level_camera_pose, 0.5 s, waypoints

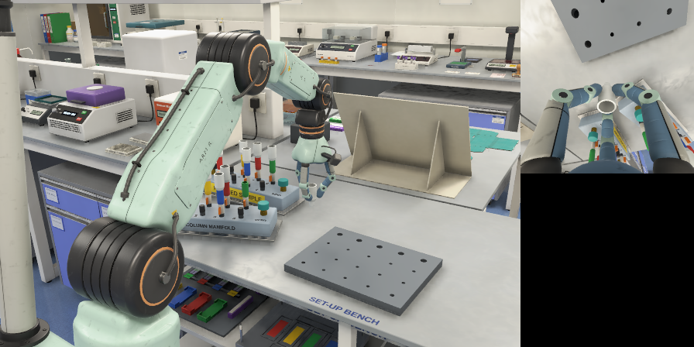R 109 513 1157, 0 100 1, -100 0 -4, 18, tips 0 -17 146, 14 8 146, -15 9 147. Base. Camera 635, -1 37 93, 100 4 0
R527628539500600501400500496018t500500500i500500500m500500500 B500500500

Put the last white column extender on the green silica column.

R497615552499600500400499507003t500519489i475486483m526484481
